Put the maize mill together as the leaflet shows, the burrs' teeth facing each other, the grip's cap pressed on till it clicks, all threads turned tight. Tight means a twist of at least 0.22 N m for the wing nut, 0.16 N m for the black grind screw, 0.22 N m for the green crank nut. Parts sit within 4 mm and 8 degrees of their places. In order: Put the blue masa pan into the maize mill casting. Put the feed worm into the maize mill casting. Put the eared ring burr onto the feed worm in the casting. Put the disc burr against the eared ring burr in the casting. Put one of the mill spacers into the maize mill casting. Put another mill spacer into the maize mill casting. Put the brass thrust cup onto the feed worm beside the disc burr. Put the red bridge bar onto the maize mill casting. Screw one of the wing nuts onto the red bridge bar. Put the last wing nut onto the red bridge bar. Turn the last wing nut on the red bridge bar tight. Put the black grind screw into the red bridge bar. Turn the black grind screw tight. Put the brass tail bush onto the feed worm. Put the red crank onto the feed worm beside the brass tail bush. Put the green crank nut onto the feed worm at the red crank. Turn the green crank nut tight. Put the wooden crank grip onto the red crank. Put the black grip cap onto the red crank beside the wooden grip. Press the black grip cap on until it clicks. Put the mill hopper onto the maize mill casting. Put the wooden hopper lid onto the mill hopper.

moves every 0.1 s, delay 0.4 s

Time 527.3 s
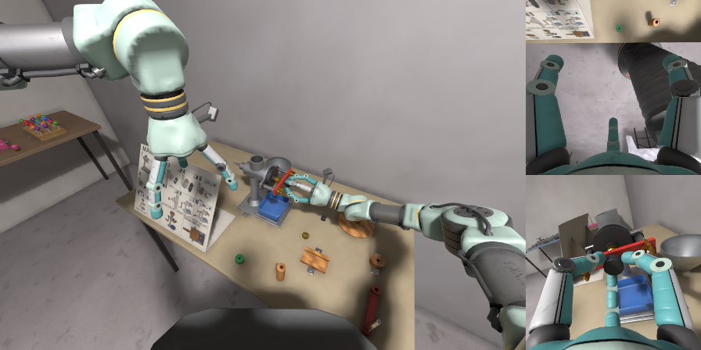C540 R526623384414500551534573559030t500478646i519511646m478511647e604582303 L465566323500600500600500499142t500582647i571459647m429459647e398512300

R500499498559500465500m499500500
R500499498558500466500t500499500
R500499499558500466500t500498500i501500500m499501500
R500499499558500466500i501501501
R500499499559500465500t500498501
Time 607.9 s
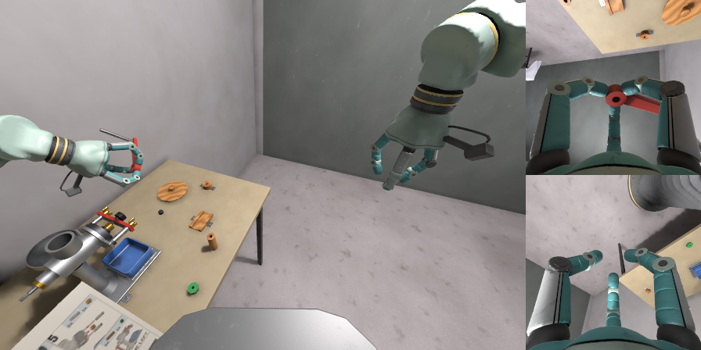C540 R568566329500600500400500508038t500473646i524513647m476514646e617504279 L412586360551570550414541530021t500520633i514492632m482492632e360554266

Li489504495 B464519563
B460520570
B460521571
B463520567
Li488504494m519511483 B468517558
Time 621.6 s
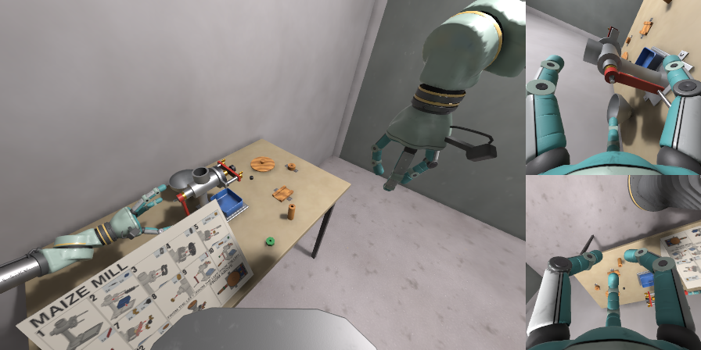C540 R568566328500600500400500508038t500473646i524513647m476514646e617504277 L420623358570510571552560440142t500582646i571459646m429459647e362582256

L512474498508502516500t500492500i491506500m510505500
L515468498510503519500t500494500i491506500m510506500
L516465498511504521500t500495500i491506500m510506500
L517465497511505521500t500495500i491505500m510506500
L517465497510505522500t500494500i490505500m510506500
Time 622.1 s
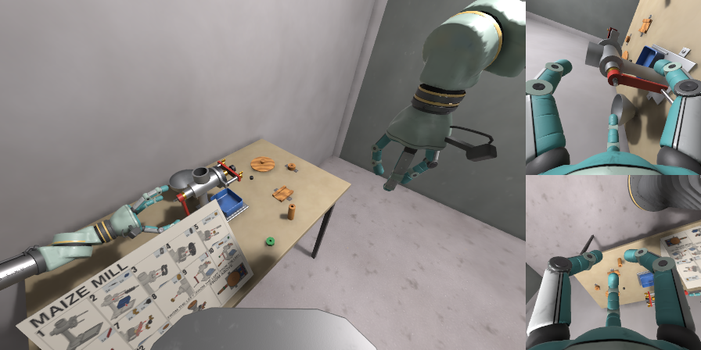C540 R568566328500600500400500508038t500473646i524513647m476514646e617504277 L422620358569513571547566442124t500569647i561465647m439465647e362581256

L516466497510505521500t500493500i490505500m510506500
L514469498509505519500t500492500i490506500m510506500
L512473498508505516500t500491500i490506500m510506500
L511476499507505515500t500491500i490506500m510506500
L511478499507505514500t500492500i490506500m511506500e501474510
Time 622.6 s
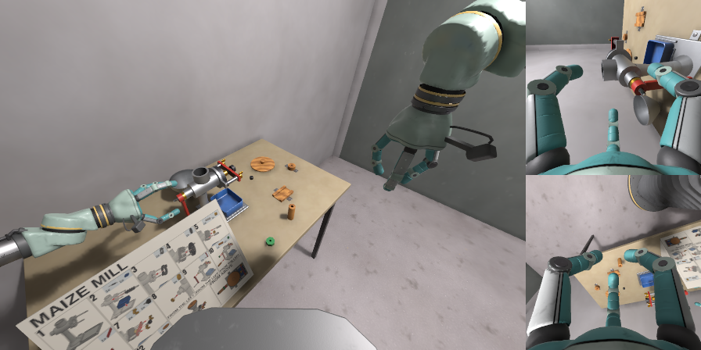C540 R568566328500600500400500508038t500473646i524513647m476514646e617504277 L428607357568524569520585451096t500560647i547473647m454473647e359571256

Re499501502 L512479499507505514500t500489500i491505500m505503500e502474511
L512480498507506515500t500488500i495503500m505503500
L513480498508506516500t500488500i496502500
L512481498508506517500t500498499i496502499m505503499
L511485498507505514500t500492498i487508496m513508496
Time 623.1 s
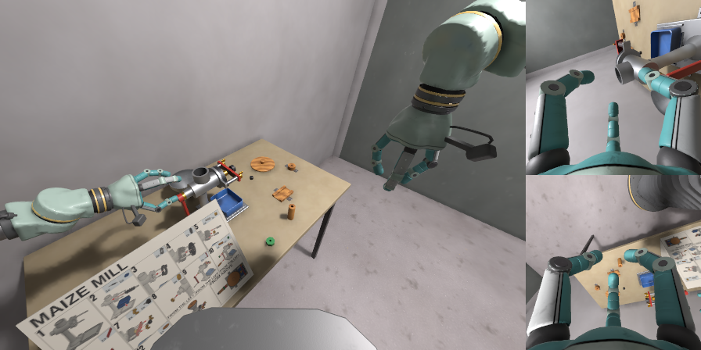C540 R568566328500600500400500508038t500473646i524513647m476514646e617504277 L433597357566532568496592461065t500548647i533481647m468482647e358558259

L507490498505504510500t500498499i498501499m502501499
L505494498503503507500t500490498i492505497m508504497
L504495498502503505500t500499501i506496502m494496502
L504494499502503505500
L508495498502504505500e504493508
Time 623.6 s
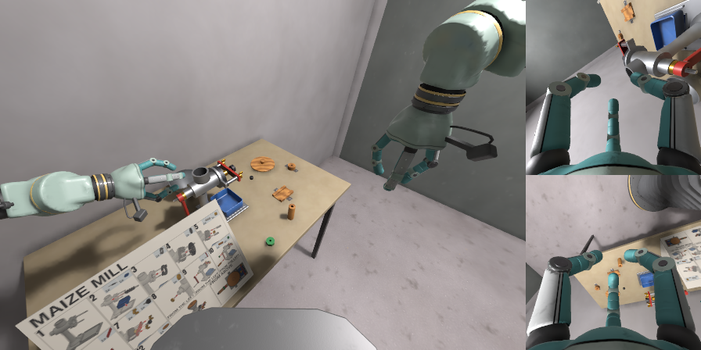C540 R568566328500600500400500508038t500473646i524513647m476514646e617504277 L438590357564539566473592472042t500534646i523487645m478487645e361542264

L511495497502504505500e498520503
L507495497502503505500e492537495
L504494499505502510500e492540495
L503491500508504516500e497529501
L508490500510507519500e502510508
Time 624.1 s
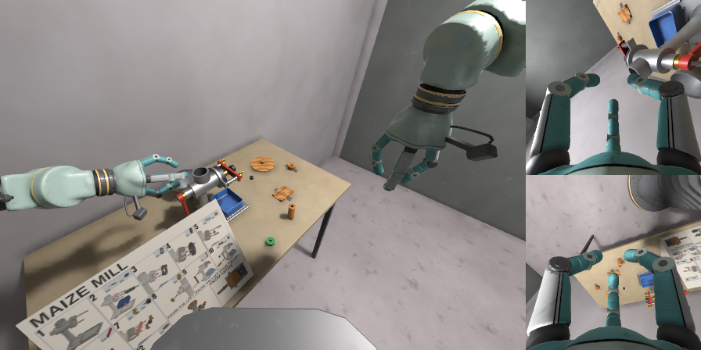C540 R568566328500600500400500508038t500473646i524513647m476514646e617504277 L440588356565541564465591477047t500532646i527484647m473484647e363536266

L515491499510510520500e505498514
L517495499510512520500e508493518
L518496499509512520500e509488519
L517497498509513520500
L517498497508513519500
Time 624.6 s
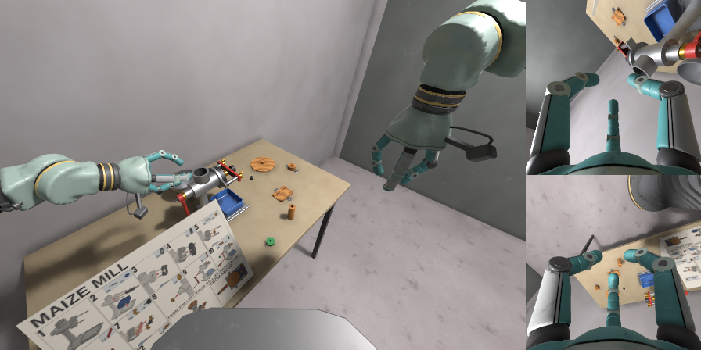C540 R568566328500600500400500508038t500473646i524513647m476514646e618504277 L443586356562548563448584488047t500532646i527484647m473484647e361547266

L517497498508513519500
L516497498508513519500
L516498498508514519500
L516498498508515518500e516480520
L517498498507515518500
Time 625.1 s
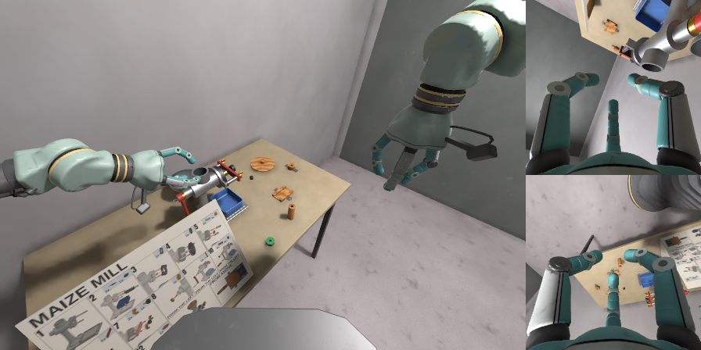C540 R568566328500600500400500508038t500473646i524513647m476514646e617504277 L450586355558557559425566509047t500532646i527484647m473484647e364542273

L517498498507515518500
L516498498507515518500
L516499498507516517500
L516498498506517517500
L516498498506517517500
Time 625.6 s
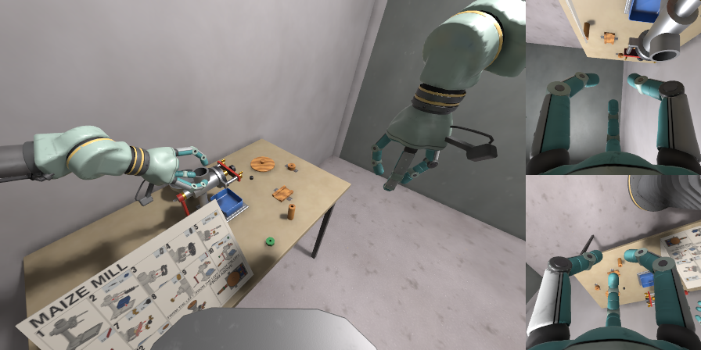C540 R568566328500600500400500508038t500473646i524513647m476514646e617504277 L457586355553566554415541533047t500532646i527484647m473484647e370535280

L516498498506517517500
L517498498506517516500e524478517
L517498498505518516500
L516498498505518516500
L516499498504518516500
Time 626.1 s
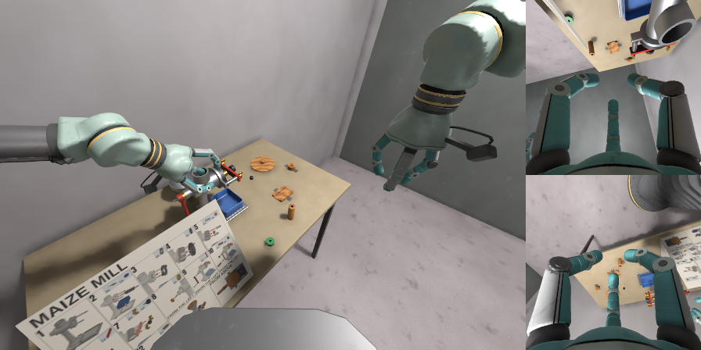C540 R568566328500600500400500508038t500473646i524513647m476514646e617504277 L463586355547574548419516556047t500532646i527484647m473484647e377527287

L516499498504519515500
L516499498504519515500
L516498498504520514500
L516498498504520514500
L515498498503520514500
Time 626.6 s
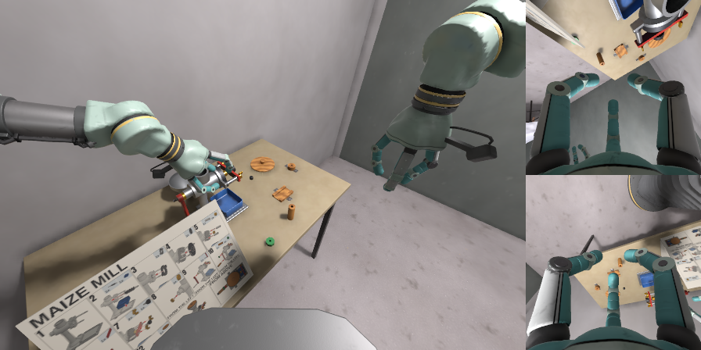C540 R568566328499600500400499508038t500473646i524513647m476514646e617504277 L470586354541581542435493576047t500532646i527484647m473484647e387518294

L516498498503520514500
L516498498503520513500
L516498498502521513500
L515499498502521512500
L515500498502521512500e527493511
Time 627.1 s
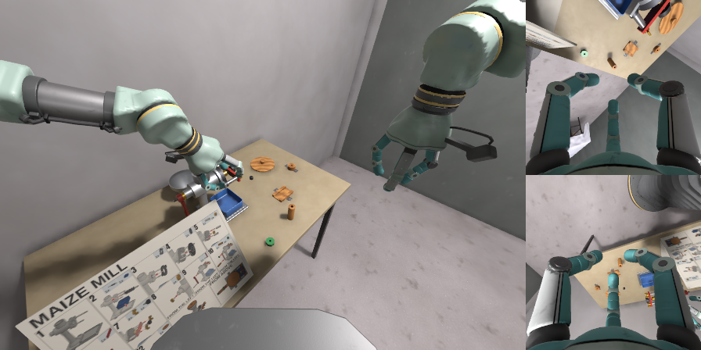C540 R568566328499600500400499508038t500473646i524513647m476514646e617504277 L476586354535587536463478590047t500532646i527484647m473484647e397512299

L516502497501521512500
L516505498501521512500
L516509498501522511500
L515514498500522510500
L515518498500522510500
